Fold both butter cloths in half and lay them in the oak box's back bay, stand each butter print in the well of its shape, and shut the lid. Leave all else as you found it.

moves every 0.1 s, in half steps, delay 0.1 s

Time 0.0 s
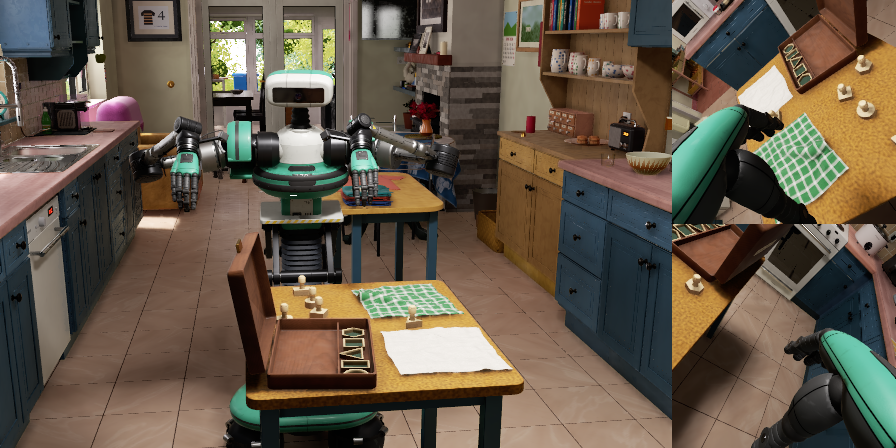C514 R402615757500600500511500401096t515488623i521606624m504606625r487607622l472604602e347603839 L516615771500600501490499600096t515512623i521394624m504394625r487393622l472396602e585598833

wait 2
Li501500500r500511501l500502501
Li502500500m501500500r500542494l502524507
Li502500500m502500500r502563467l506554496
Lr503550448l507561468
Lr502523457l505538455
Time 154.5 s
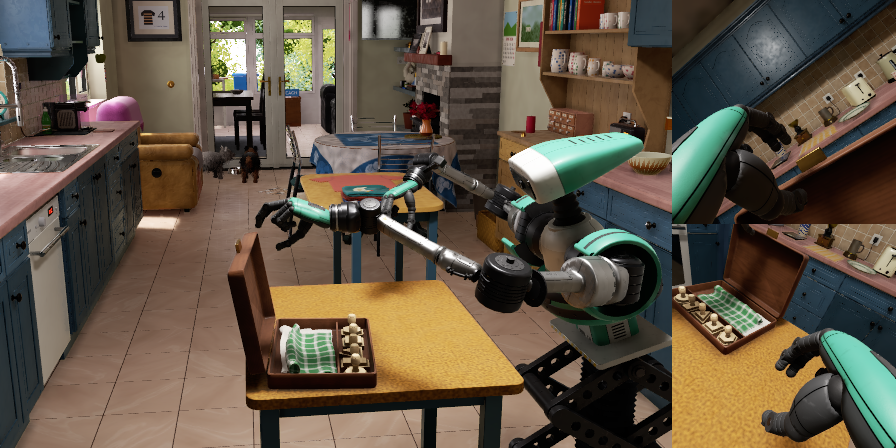C514 R546629743503592461411485457046t515516625i524577626m506577625r490540566l479539559e632627810 L468609646422562497562578502053t515487625i523420626m506419625r490460566l479461560e587621597

hold
hold
hold
L486506500
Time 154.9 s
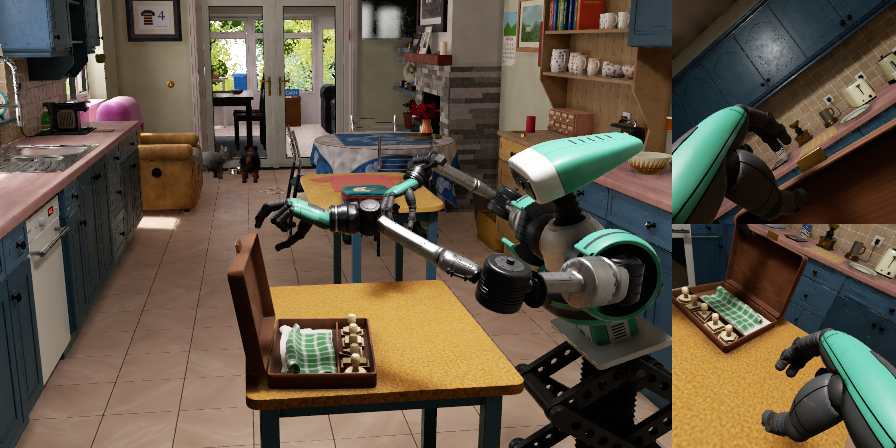C514 R546629744503592460411485457046t515516625i524577626m506577625r490540566l479539559e632627810 L468609646422562497562578502053t515487625i523420626m506419625r490460566l479461560e587621597

L469514501
L453522504500498500500
L442526505
L446530505
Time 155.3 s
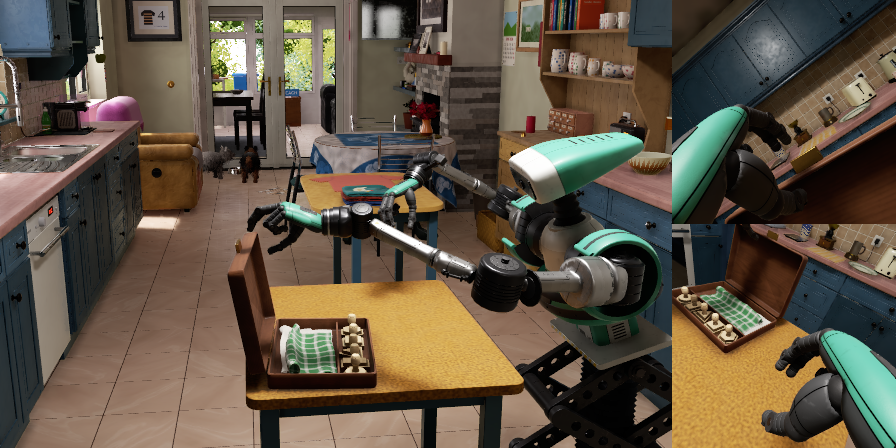C514 R546629744503592461411485457046t515516625i524577626m506577625r490540566l479539559e632627810 L460613646422562497562578503053t515487625i523420626m506419625r490460566l479461560e583622606

L459532503
L482528501500500500500
L504520501500500498500
L526502500501500494500e507498469
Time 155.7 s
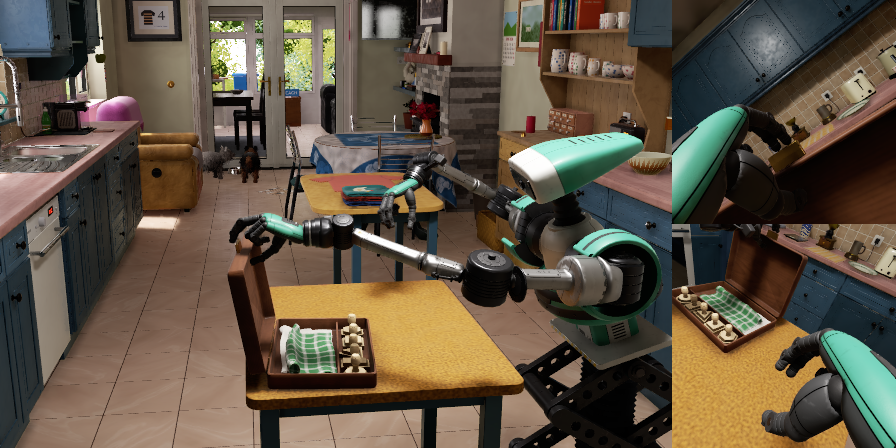C514 R546629744503592461411485457046t515516625i524577626m506577625r490540566l479539559e632627810 L453618647422563497562578503053t515487625i523420626m506419625r490460566l479461560e582624612

L544490501502500490500m500502500e514488454
L559482502500500486500i500503500
L568482503501500482500
L572484504502500478500
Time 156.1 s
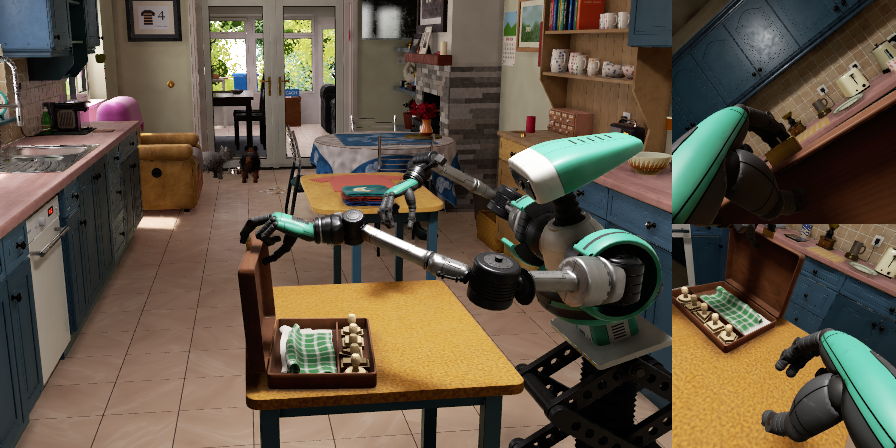C514 R546629744503592460411485457046t515516625i524577626m506577625r490540566l479539559e632627810 L463617647427569497568573503053t515487625i523418626m506419626r490460566l479461560e585622601

L572486504502500476500i501503499m501502499
L572490504500500478500e518478466
L572496504499500482500m500500499e520482465
L576502504500500486500m500499500e523490461
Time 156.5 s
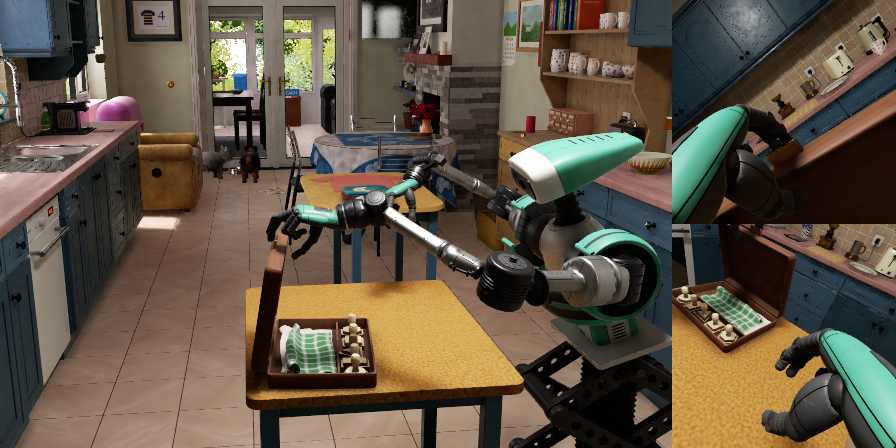C514 R546629744503592460411485457046t515516625i524577626m506577625r490540566l479539559e632627810 L479616648439579497579562504051t515487625i524421625m507421625r490460566l479461560e589618593

L578510505502500490500i499499501
L581524503500500498500
L581540503499500506500
L579554503500500510500
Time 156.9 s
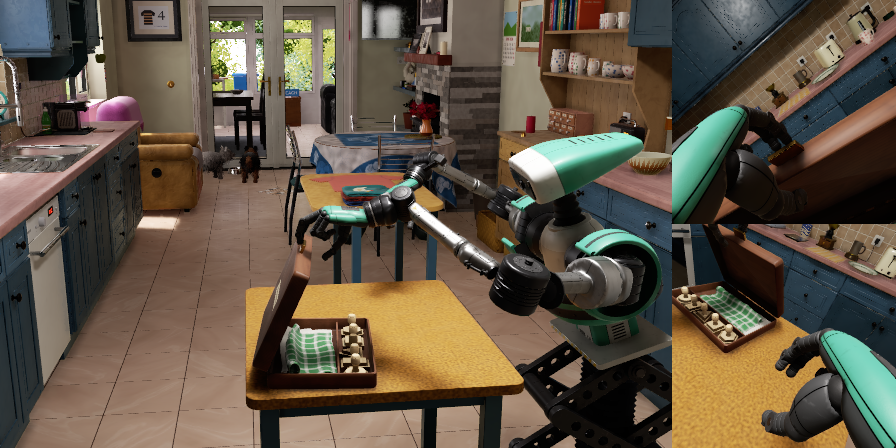C514 R546629744503592460411485457046t515516625i524577626m506577625r490540566l479539559e632627810 L496620649442581497581558504052t515487625i524420626m507419625r490460566l479461560e595621584

L574564504500500514500e534534455
L568572505499500516500e533536461
L562578504499500516500e530544468
L556584505499500516500e526550476
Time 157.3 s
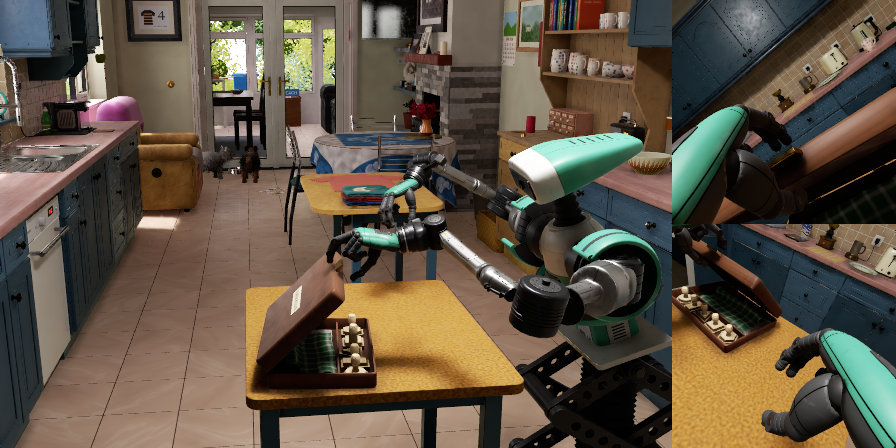C514 R546629744503592460411485457046t515516625i524577626m506577625r490540566l479539559e632627810 L511633649433574497574567504053t515488625i523420626m507419625r490460566l479461560e602629575

L548586504499500516500t500498500e526550480
L538582504500502514500e520546487
L528576503500500512500e515542492
L518562501499500508500
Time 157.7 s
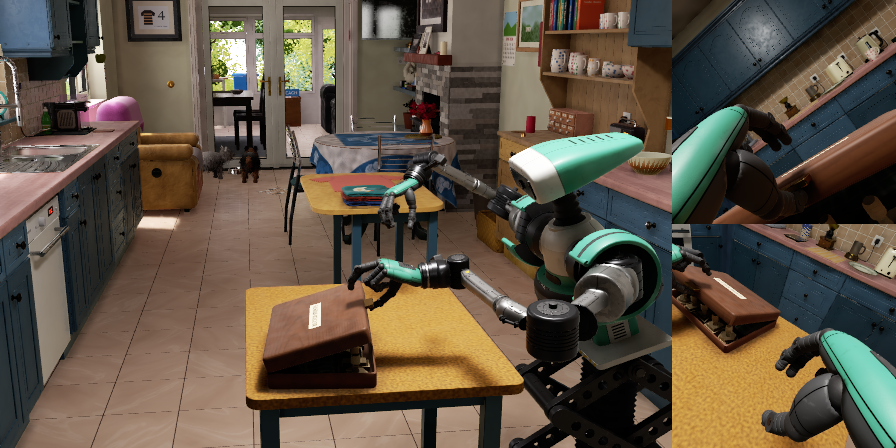C514 R546629744503592461411485457046t515516625i524577626m506577625r490540566l479539559e632628810 L521650650426567497567574503053t515488625i523420626m507420625r490460566l479461560e606639572

L510546502499500506500t500497499
L506534501
L504526501
L502518500t500498500
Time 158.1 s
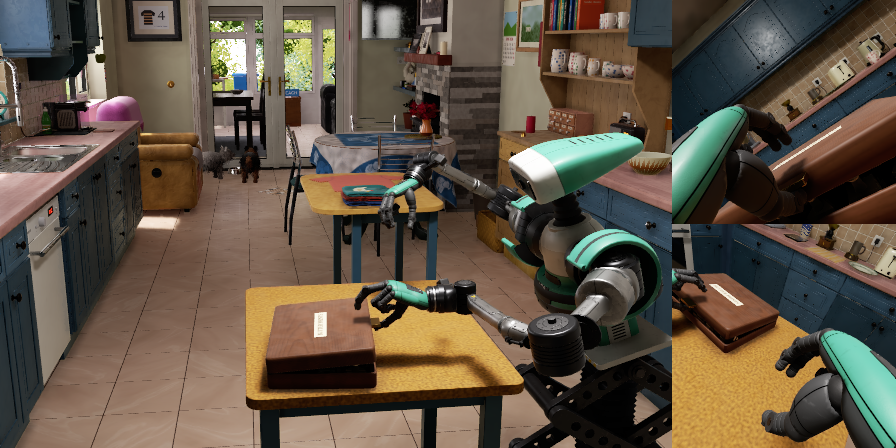C514 R546629744503592460411485457046t515516625i524577626m506577625r490540566l479539559e632627810 L523659650423564497564577503052t515487624i523420626m507420625r490460566l479461560e607643572

L502514500
L502510500
L500508500
L500506500
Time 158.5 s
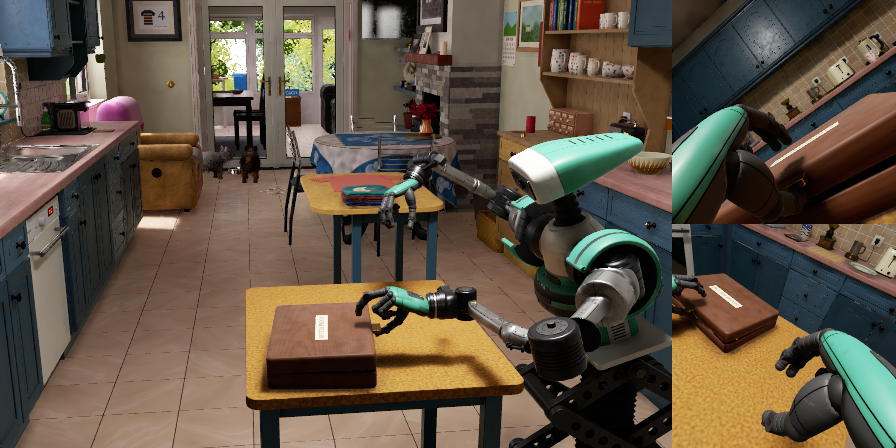C514 R546629744503592461411485457046t515516625i524577626m506577625r490540566l479539559e632627810 L523662650423564497564577503052t515487624i523420626m507420625r490460566l479461560e608645572

L500506500
L500504500t500498501
L500504500
L500504500
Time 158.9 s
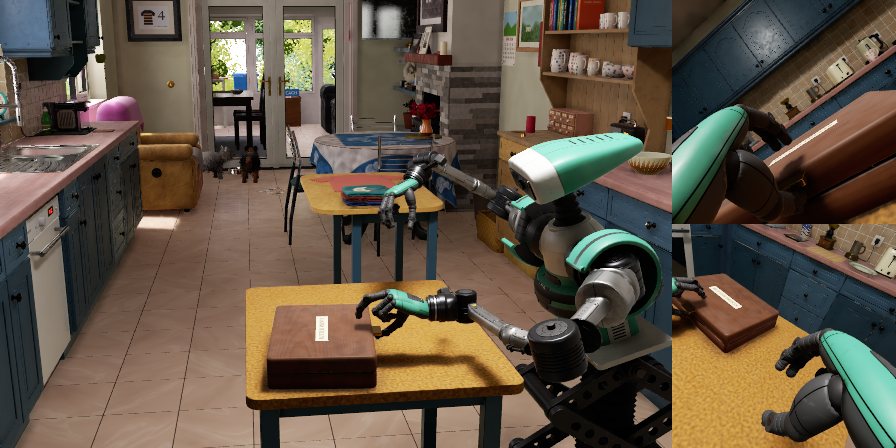C514 R546629744503592461411485457046t515516625i524577626m506577625r490540566l479539559e632627810 L523664650423564497564577503053t515487624i523420626m507420625r490460566l479461560e608646572

L500504500t501497500
L500504500
L500504500
hold
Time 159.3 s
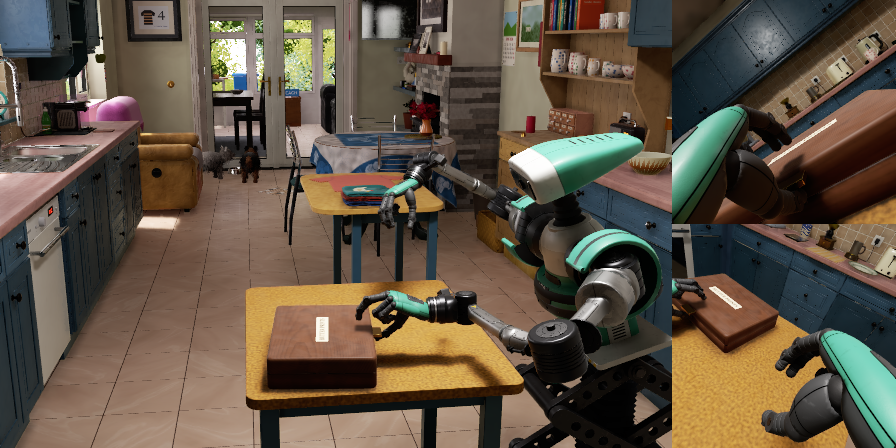C514 R546629744503592461411485457046t515516625i524577626m506577625r490540566l479539559e632627810 L523665650423564497564577503051t515486625i523420626m507420625r490460566l479461560e608646572

hold
hold
L512500500e503492496
L522494500500502498500
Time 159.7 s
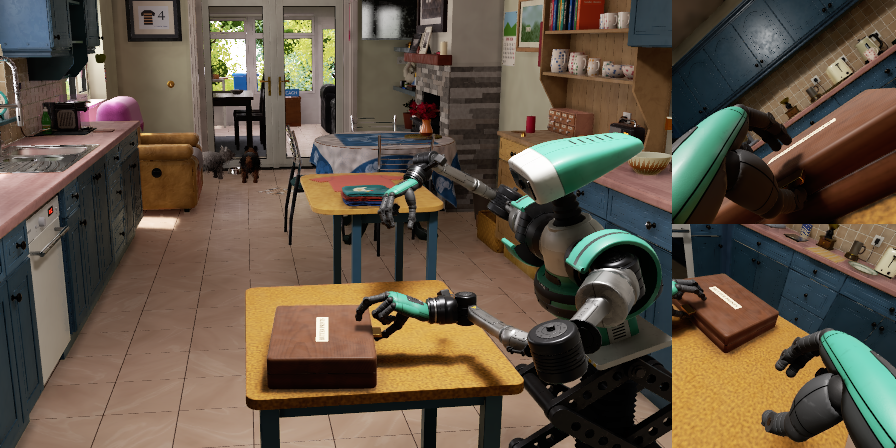C514 R546629744503592460411485457046t515516625i524577626m506577625r490540566l479539559e632627810 L524665650423564497564577503050t515485625i523420626m507420625r490460566l479461560e608646572

L523468498500502488500t500501500
R502500500 L516440499500500478500
L506420499501500472500t500501500
L500416500501500468500e483440503
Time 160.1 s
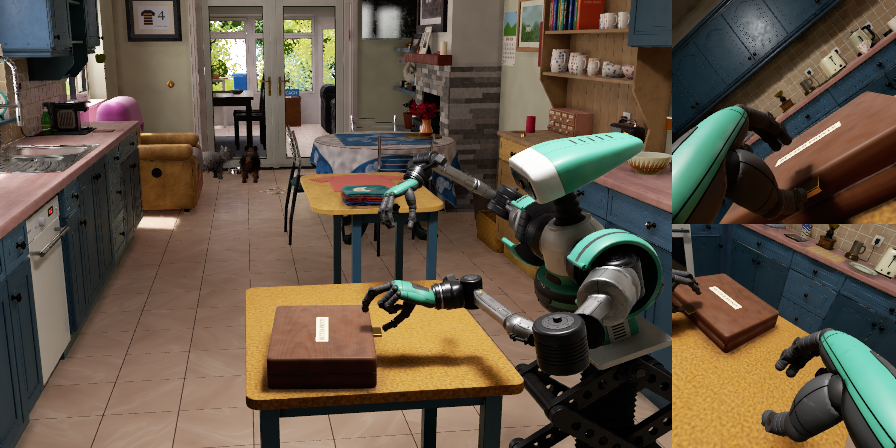C514 R546629744503592461411485457046t515516625i524577626m506577625r490540566l479539559e632627810 L528655649433574497574567503051t515486625i523420626m507420625r490460566l479461560e608639570

L498418502501500468500e481438507
L498424502501500470500e480446513
L500444502502500478500e486462512
L500464500502500486500
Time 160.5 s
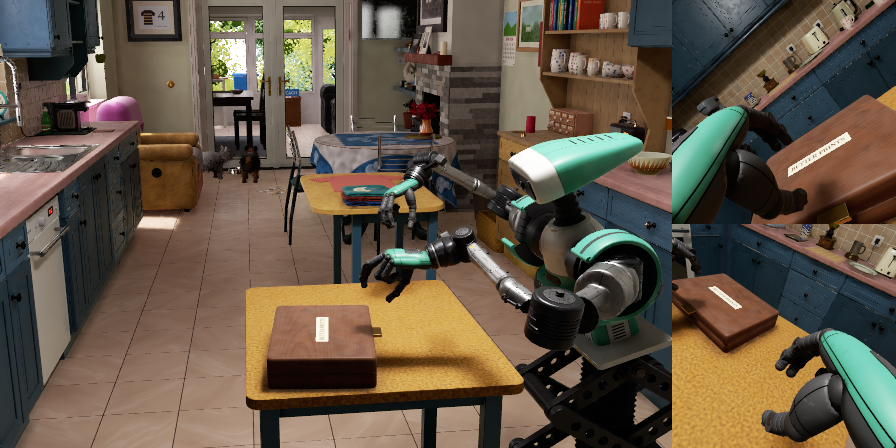C514 R546629744503592460411485457046t515516625i524577626m506577625r490540566l479539559e632627810 L528640650449586498586551503052t515487625i523420626m507420625r490460566l479461560e605628572

L500482500
L500496500500500498500
L500500500
hold
